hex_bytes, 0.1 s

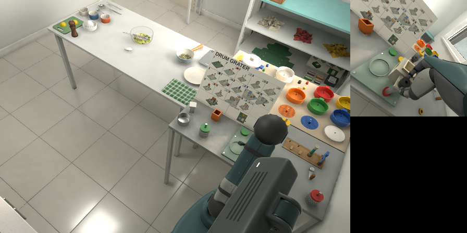R 502 1153 715, 0 100 0, 59 0 81, 17, tips 16 23 124, 15 65 125, 6 44 74. Base. Camera 2150, 6 78 63, 100 -7 0

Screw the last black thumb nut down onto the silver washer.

800800800800800800C357D97FB800823800801800800800800800800
